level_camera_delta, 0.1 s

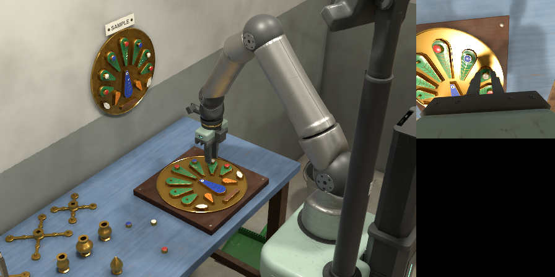R 12 1066 1502, 0 100 0, 60 0 80, 23. Camera 1124, 0 55 83, 100 0 0

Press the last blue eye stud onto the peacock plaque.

R500486500500500500500
